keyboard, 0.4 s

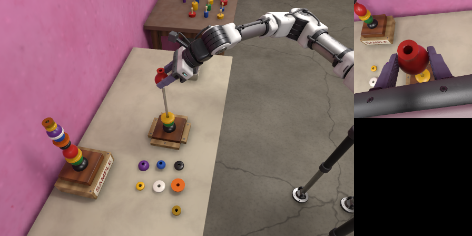R -90 567 624, -77 64 4, 5 0 100, 48. Base. Camera 1612, -5 78 62, 100 7 0

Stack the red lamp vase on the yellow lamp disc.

> f35 x9
